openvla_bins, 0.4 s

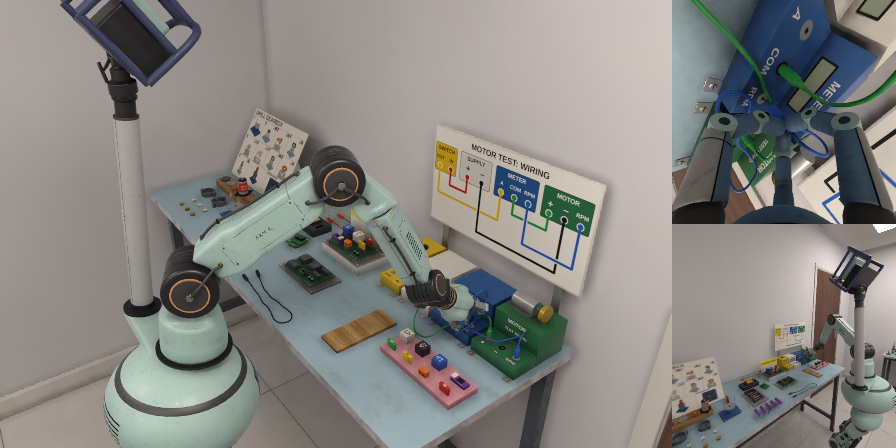R 353 229 1477, 59 34 73, 48 -88 3, 2, tips 0 -7 129, 10 4 132, -8 4 132. Base. Camera 998, -2 -88 -48

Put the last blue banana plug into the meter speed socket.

127 132 130 128 128 128 0 128 128 128 128 128 128 128 128 128 128 128 128
